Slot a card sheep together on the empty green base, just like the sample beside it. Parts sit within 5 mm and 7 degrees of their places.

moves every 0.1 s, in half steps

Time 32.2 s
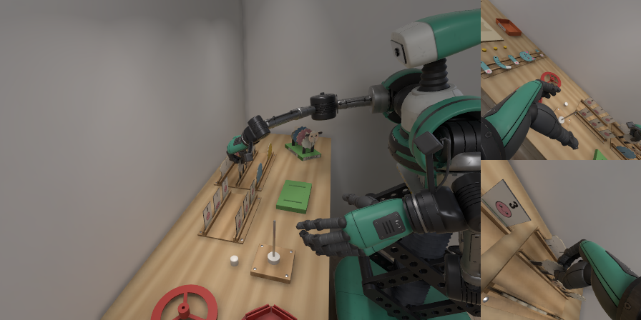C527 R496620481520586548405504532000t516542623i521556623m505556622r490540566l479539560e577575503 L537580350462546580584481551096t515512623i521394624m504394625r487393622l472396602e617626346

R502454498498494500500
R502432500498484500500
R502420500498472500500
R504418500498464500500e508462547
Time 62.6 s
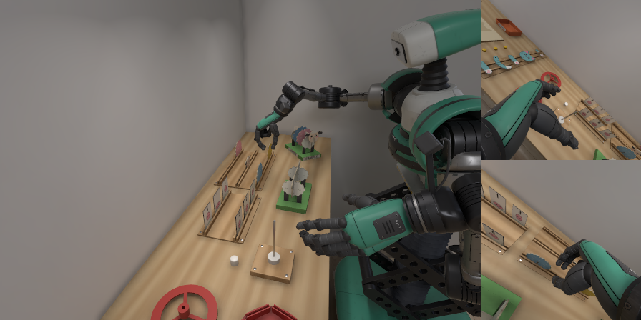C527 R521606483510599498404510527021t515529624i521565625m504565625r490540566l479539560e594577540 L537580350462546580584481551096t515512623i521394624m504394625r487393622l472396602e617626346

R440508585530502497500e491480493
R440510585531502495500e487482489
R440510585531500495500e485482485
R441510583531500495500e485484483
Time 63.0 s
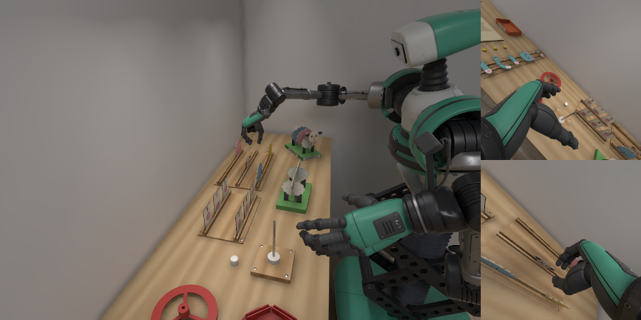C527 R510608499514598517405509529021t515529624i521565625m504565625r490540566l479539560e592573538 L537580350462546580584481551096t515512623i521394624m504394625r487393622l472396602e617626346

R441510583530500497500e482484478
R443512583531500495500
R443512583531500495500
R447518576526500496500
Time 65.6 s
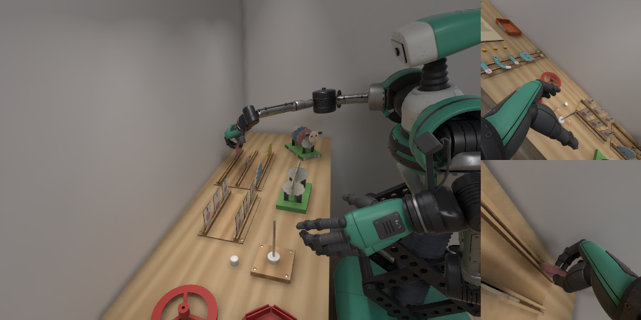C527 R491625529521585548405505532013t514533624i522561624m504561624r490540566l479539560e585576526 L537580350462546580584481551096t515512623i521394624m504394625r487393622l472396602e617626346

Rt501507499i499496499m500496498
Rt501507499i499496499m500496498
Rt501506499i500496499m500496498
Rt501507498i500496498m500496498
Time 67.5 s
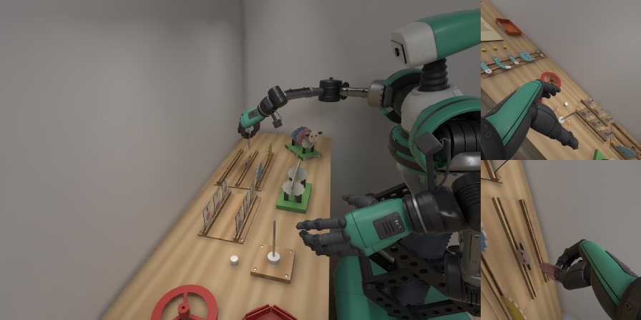C527 R505606510499585553401505490000t516542623i521556623m505555621r490540566l479539560e595568543 L537580350462546580584481551096t515512623i521394624m504394625r487393622l472396602e617626346

R559482427500460498500e520492520
R556482429500460498500e519490518
R557482427500462498500
R557484427498462496500
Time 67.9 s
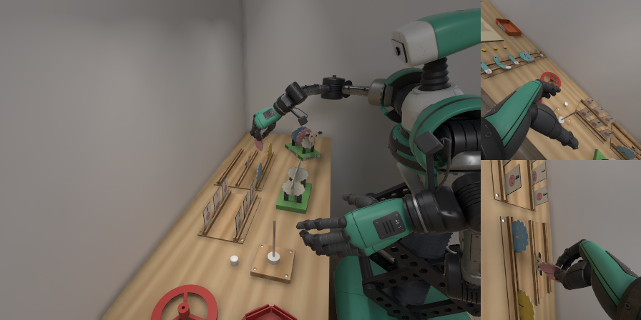C527 R518601493484585550409507460000t516542623i521556623m505555621r490540566l479539560e599567546 L537580350462546580584481551096t515512623i521394624m504394625r487393622l472396602e618626346

R556482429500462496500
R556482431500462498500
R556482429500460498500
R556482429500460498500e498490500
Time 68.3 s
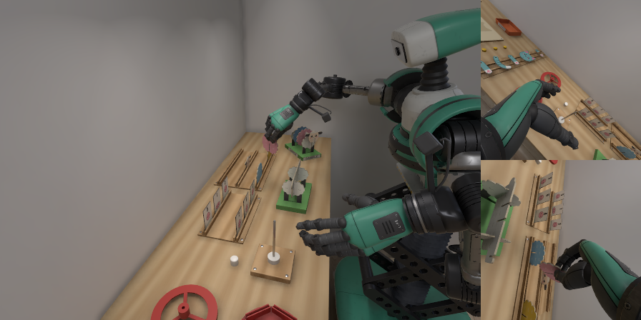C527 R528598480473585545421508439000t516542623i521556623m505555621r490540566l479539560e599567547 L537580350462546580584481551096t515512623i521394624m504394625r487393622l472396602e618626346

R556482429500462498500
R556482431500462498500
R556482431500462498500
R554482432500462498500
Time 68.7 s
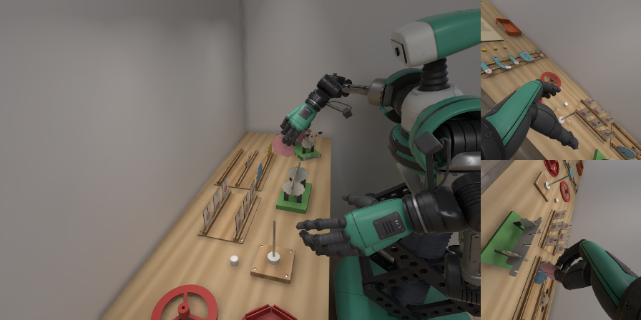C527 R541594463461585536444509418000t516542623i521556623m505555621r490540566l479539560e597565545 L537580350462546580584481551096t515512623i521394624m504394625r487393622l472396602e617626346

R552488436500466498500
R545496444500470498500
R532512461500476498500
R518522475500484500500
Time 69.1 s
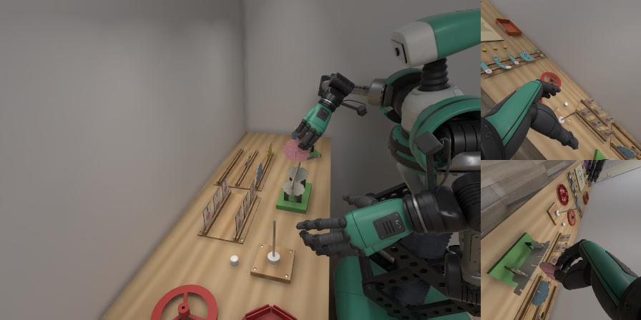C527 R549593452456585528462510408000t516542623i521556623m505555621r490540566l479539560e594565542 L537580350462546580584481551096t515512623i521394624m504394625r487393622l472396602e617626346

R509518491500492500500
R502506498
hold
hold
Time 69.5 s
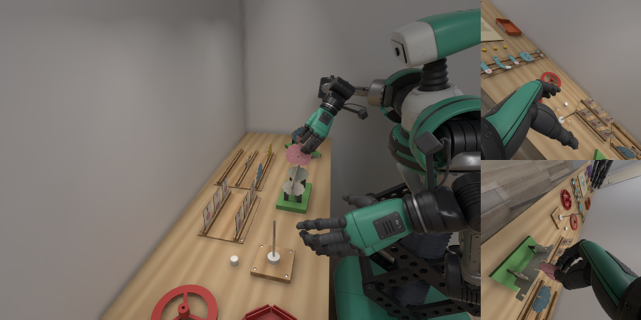C527 R551595450454585525467510406000t516542623i521556623m505555621r490540566l479539560e594566542 L537580350462546580584481551096t515512623i521394624m504394625r487393622l472396602e617626346

R498504502496496496500
R496508504494492495500
R496512504496494496500e511504513
R500516502
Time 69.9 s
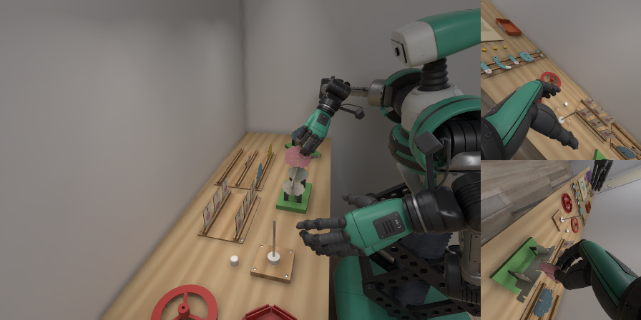C527 R550598450456587521471509405000t516542623i521556623m505555621r490540566l479539560e596568544 L537580350462546580584481551096t515512623i521394624m504394625r487393622l472396602e617626346

R500520500
R502524500
R500522500
R500522500
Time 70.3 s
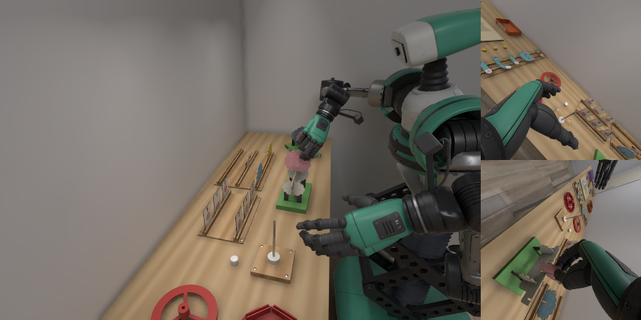C527 R550602450456587522471509405000t516542623i521556623m505555621r490540566l479539560e597569544 L537580350462546580584481551096t515512623i521394624m504394625r487393622l472396602e618626346

R502522500
R502522500
R500518500
R500514500
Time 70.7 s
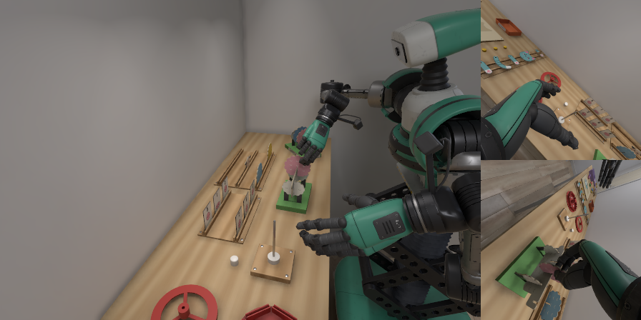C527 R550606450456587522471509405000t516542623i521556623m505555621r490540566l479539560e597572544 L537580350462546580584481551096t515512623i521394624m504394625r487393622l472396602e618626346

R500512500
R500512500
R500516500
R500518500
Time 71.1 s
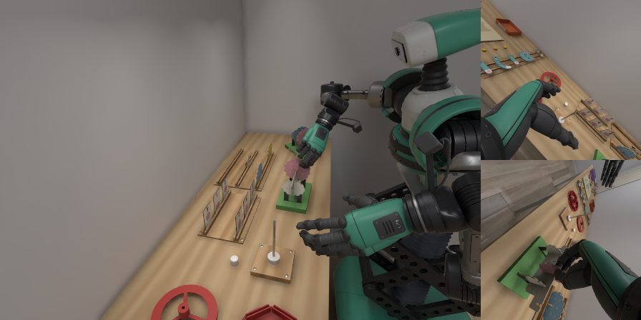C527 R550610450456587522471509405000t516542623i521556623m505555621r490540566l479539560e597573544 L537580350462546580584481551096t515512623i521394624m504394625r487393622l472396602e618626346

R502520500
R502522500
R502522500
R500520500
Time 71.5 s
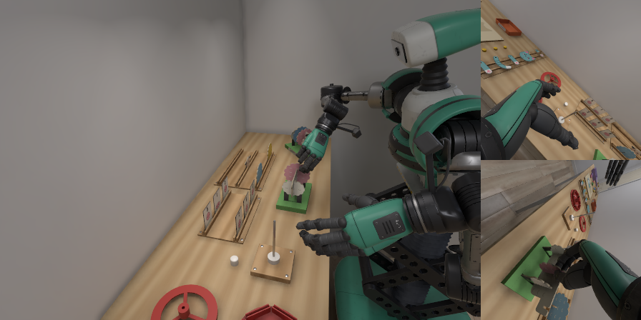C527 R551614450456587522471509405000t516542623i521556623m505555621r490540566l479539560e598576544 L537580350462546580584481551096t515512623i521394624m504394625r487393622l472396602e618626346

R500512500
hold
hold
Rt500497500i500502500m500502500
Rt500498499i499502500
